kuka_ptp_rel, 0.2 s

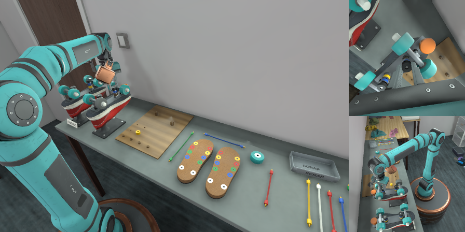R joints -19 -6 100 0 86 148, 566 171 1019, 0 -1 -100, 77 -63 0, 24. Camera -88 -463 1413, 74 33 -59, 37 -93 -5

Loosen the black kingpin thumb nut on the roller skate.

PTP_REL {A1 -0.05, A2 0.00, A3 -0.01, A4 -0.10, A5 -0.06, A6 -0.34}
GRIP(0.0)
